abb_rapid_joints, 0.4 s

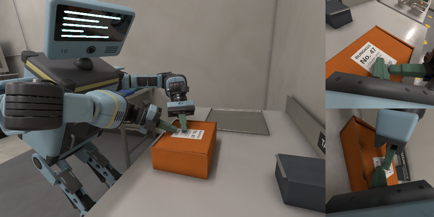R joints 134 25 -111 125 -159 66 22, 539 2 97, 80 39 -47, 50 2 87, 0. L joints 117 37 -86 104 -98 39 4, 580 11 99, 35 -72 -60, -90 -44 0, 0. Torso joints 314. Base. Camera 765 -569 376, -40 87 -30, 91 40 -8
T_ROB_R: MoveAbsJ [134.2,25.3,-111.4,125.4,-158.5,66.2,21.7], vmax, fine, tool0;
T_ROB_R: g_MoveTo 0.0;
T_ROB_L: MoveAbsJ [117.0,37.5,-86.1,104.4,-97.8,38.6,4.2], vmax, fine, tool0;
T_ROB_L: g_MoveTo 0.0;
Set_torso [313.7];
Set_base [0.0,0.0,0.0];

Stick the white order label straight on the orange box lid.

T_ROB_R: MoveAbsJ [139.1,30.4,-109.7,128.4,-152.4,63.6,18.4], vmax, fine, tool0;
T_ROB_R: g_MoveTo 30.0;
T_ROB_L: MoveAbsJ [121.2,41.7,-85.5,107.6,-92.5,41.6,2.9], vmax, fine, tool0;
T_ROB_L: g_MoveTo 29.2;
